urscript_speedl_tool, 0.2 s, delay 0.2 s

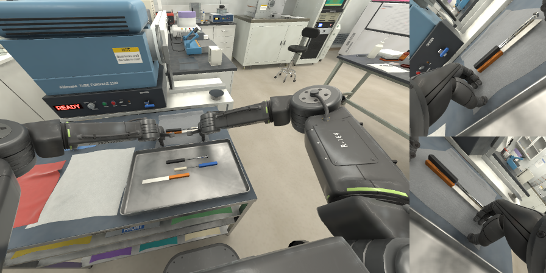R -13 493 475, -1 100 4, -19 -4 98, 29, tips 12 18 104, 18 60 105, 3 60 105, -11 60 103, -24 62 92. L -204 493 444, -1 100 4, 18 4 -98, 27, tips 13 -20 104, 18 -59 106, 3 -60 105, -11 -60 102, -23 -62 92. Base. Camera 507, 0 72 69, 100 0 0

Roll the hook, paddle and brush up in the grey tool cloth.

speedl(in_tool([-0.001, 0.008, 0.000, 0.00, 0.00, 0.00]), a=5) # right
rq_move(209) # right
set_thumb([-0.001, 0.017, -0.005]) # right
set_index([0.004, -0.012, -0.006]) # right
set_middle([0.000, -0.003, -0.001]) # right
set_ring([0.000, -0.002, 0.000]) # right
set_little([0.004, -0.002, 0.000]) # right
speedl(in_tool([0.002, -0.011, 0.000, 0.00, 0.00, 0.00]), a=5) # left
rq_move(226) # left
set_thumb([0.000, -0.020, -0.010]) # left
set_index([0.000, 0.011, -0.006]) # left
set_middle([0.000, 0.007, -0.005]) # left
set_ring([0.000, 0.004, 0.000]) # left
set_little([0.000, 0.002, 0.000]) # left
set_base([0.000, 0.000, 0.00])
